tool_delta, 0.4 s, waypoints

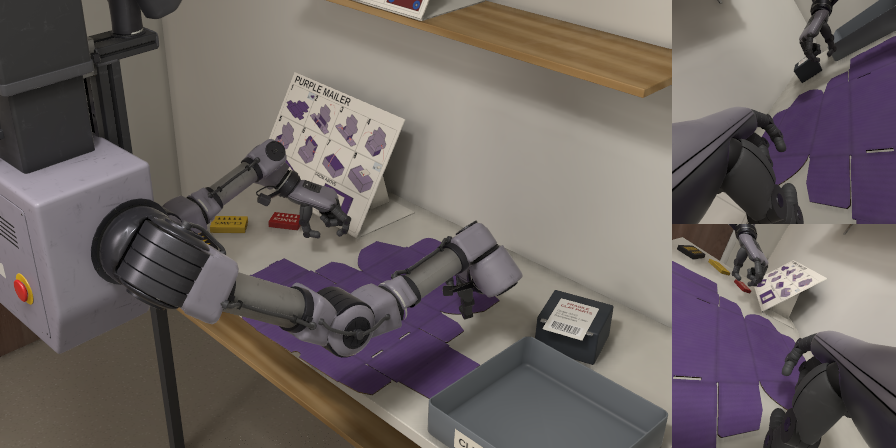R 226 1036 1496, -5 97 26, -17 -26 95, 25, tips 16 18 109, 23 74 110, 5 43 74, -11 40 66, -27 38 60. L -31 1036 1753, 26 97 -4, -95 26 17, 24, tips 15 -19 108, 23 -74 109, 5 -43 75, -11 -40 66, -27 -38 59. Base. Camera 1872, -1 50 87, 100 2 0

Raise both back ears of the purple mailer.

R501488545497494498500t500500500i500500500m500500500r500500500l500500500 L500513545499500500501t500500500i500500500m500500501r500500500l500500500 B500500500
